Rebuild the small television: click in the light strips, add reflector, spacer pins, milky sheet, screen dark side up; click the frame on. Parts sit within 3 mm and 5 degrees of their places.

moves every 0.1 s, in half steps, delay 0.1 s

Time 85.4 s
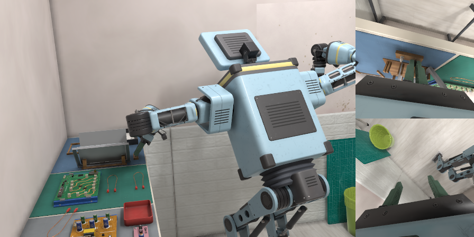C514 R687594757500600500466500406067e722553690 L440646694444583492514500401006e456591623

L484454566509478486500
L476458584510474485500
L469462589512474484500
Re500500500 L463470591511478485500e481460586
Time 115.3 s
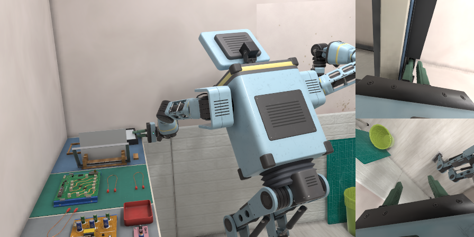C514 R687594757500600500466500406067e722553690 L428647779402501482499400500010e482603724

L508500502
L522500504
L531494508497502496500
L531482510495502493500
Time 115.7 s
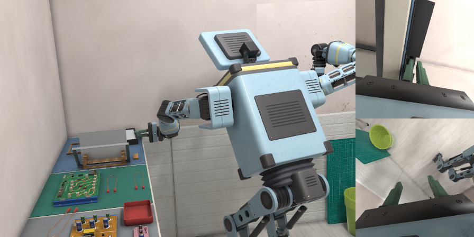C514 R687594757500600500466500406067e722553690 L431647779402501483499400501009e482603725

L518468509488504483500
L503458508481508475500
L490452502479510470500
L483454494478512467500
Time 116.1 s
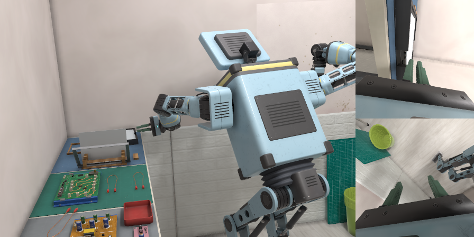C514 R687594757500600500466500406067e722553690 L434638781402516487482403514009e476591722

L480458486478512467504
L477462478479514465500
L474464470481514466500
L472464462482516467500
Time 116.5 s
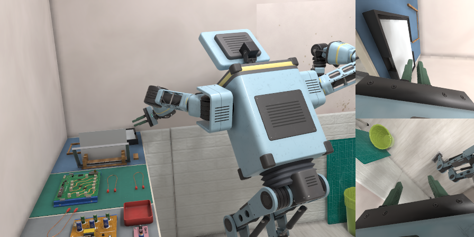C514 R687594757500600500466500406067e722553690 L430630778407536492463412530013e468581714

L470468457483518465500
L468472451483518465500
L469474445485520466503
L468476441486522464500
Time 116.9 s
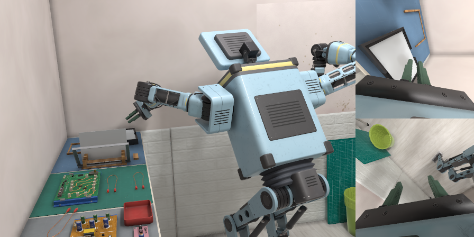C514 R687594757500600500466500406067e722553690 L423623768419558499448428547013e458572697

L467478435487524467500
L466480433487524467500
L466482428486524469500
L466482426488526470500
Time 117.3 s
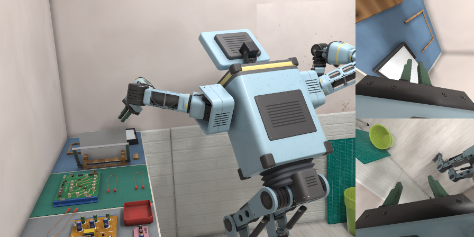C514 R687594757500600500466500406067e722553690 L416618753436577505443448563016e451570676

L468484423488528470504
L469486421488528470500
L472488420489528472500e497526437
L473488416489528472500
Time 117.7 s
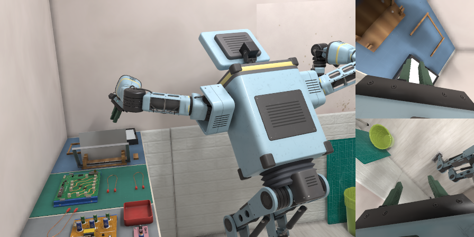C514 R687594757500600500466500406067e722553690 L409614737456589509448466579020e449573658

L475490413486528473500
L477488414486530473500
L481492414488530474503
L488492414488530474500
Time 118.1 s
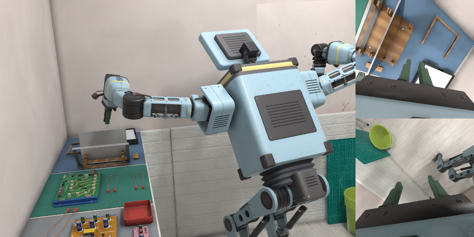C514 R687594757500600500466500406067e722553690 L403611715480598508465485592023e449578645

L493492421487528476500
L498494430486526478500
L502496445489522481500
L503498461493516488500
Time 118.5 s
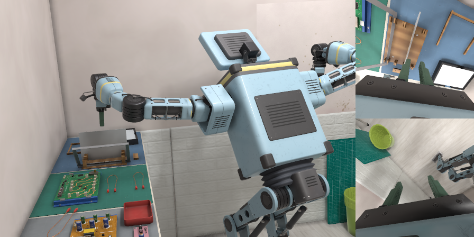C514 R687594757500600500466500406067e722553690 L402610701496600502480497598023e450579642

L501500479496510494500
L502500492
hold
hold
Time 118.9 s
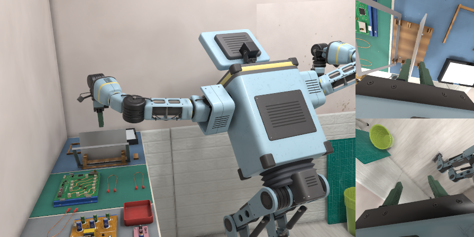C514 R687594757500600500466500406067e722553690 L402610697500600500487500599023e450579641

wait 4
L498512499500500500492
L499524497
L501528498
L501526498
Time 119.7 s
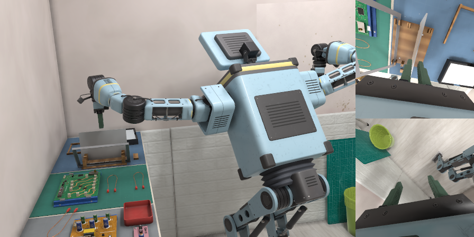C514 R687594757500600500466500406067e722553690 L402612697500600500486500599015e450580641

L500522500
L500518500
L500510500
L500504500
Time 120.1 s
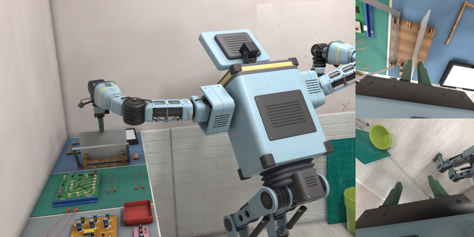C514 R687594757500600500466500406067e722553690 L402617697500600500486500599015e450581639

hold
L500500500500500500485
hold
hold
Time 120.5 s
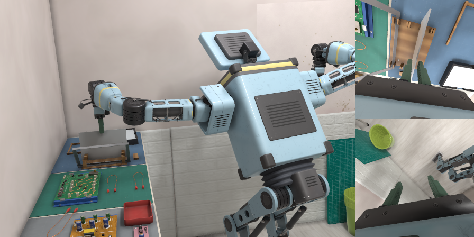C514 R687594757500600500466500406067e722553690 L402618697500600500486500599003e450581639

hold
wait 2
L500476500
L501452503
L498444513503494504500
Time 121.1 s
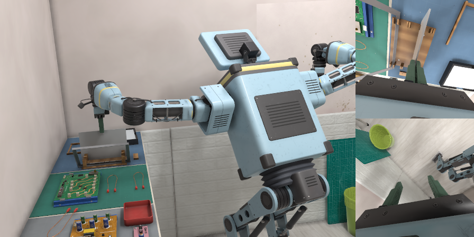C514 R687594757500600500466500406067e722553690 L402615697500600500486500599002e450580640

L495450524506488505500
L491466547514478509500
L487478569520468514500
L489490574518466518500
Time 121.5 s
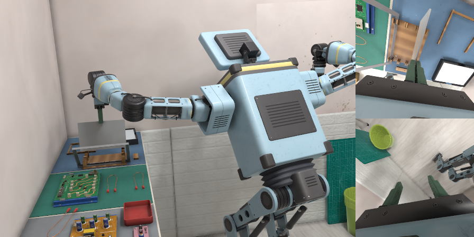C514 R687594757500600500466500406067e722553690 L401606702496600505478495597002e450578644

L491492575518466518500
L496494573518466518500
L501494576517466519500
L506496576516464521500
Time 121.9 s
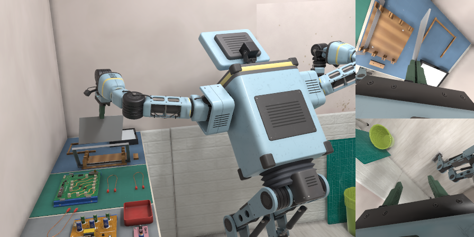C514 R687594757500600500466500406067e722553690 L399604719481597515455477586002e449576649

L509498573516464521500e499488526
L513500570515466520500
L517500570514468522500
L524506571513468524500
